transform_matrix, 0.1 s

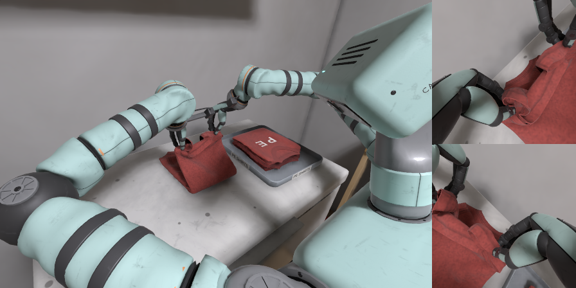R 580 -53 125, -5 16 -99, 99 13 -3, 0, tips 15 37 102, 17 50 106, 5 48 105. L 582 72 110, -6 -16 -99, -99 14 4, 0, tips 14 -35 103, 18 -47 104, 3 -48 103. Base. Camera 99 325 447, 67 -53 -51, -60 -80 5
right matrix: -0.128 0.990 -0.051 0.580 0.978 0.135 0.158 -0.053 0.163 -0.030 -0.986 0.125; gripper: 0.000; thumb: 0.015 0.037 0.102; index: 0.017 0.050 0.106; middle: 0.005 0.048 0.105
left matrix: -0.137 -0.989 -0.058 0.582 -0.977 0.144 -0.159 0.072 0.166 0.035 -0.986 0.110; gripper: 0.000; thumb: 0.014 -0.035 0.103; index: 0.018 -0.047 0.104; middle: 0.003 -0.048 0.103
base: 0.000 0.000 0.000

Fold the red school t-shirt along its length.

right matrix: -0.128 0.991 -0.049 0.579 0.978 0.134 0.158 -0.053 0.163 -0.028 -0.986 0.126; thumb: 0.018 0.067 0.084; index: 0.016 0.024 0.093; middle: 0.004 0.036 0.099
left matrix: -0.138 -0.989 -0.056 0.580 -0.977 0.145 -0.159 0.072 0.165 0.033 -0.986 0.111; thumb: 0.015 -0.051 0.096; index: 0.017 -0.035 0.099; middle: 0.003 -0.045 0.103
